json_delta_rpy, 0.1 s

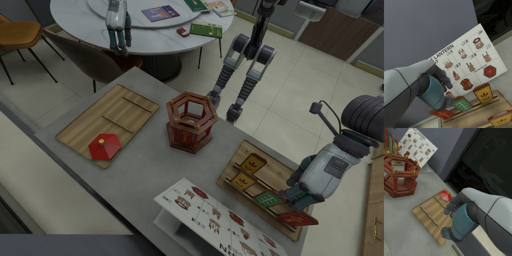R 564 -360 251, 0 0 -100, 91 41 0, 38, tips 22 29 153, 34 87 155, 9 88 155. L 696 414 232, 7 0 -100, -100 -4 -7, 23, tips 21 -36 153, 33 -79 154, 9 -79 154. Base. Camera 970 216 704, -48 -24 -85, -57 81 9

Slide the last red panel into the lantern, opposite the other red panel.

{"left": {"position": {"x": 0.9, "y": 22.1, "z": -4.5}, "rotation": {"roll": 0.0, "pitch": -0.1, "yaw": -0.8}}}
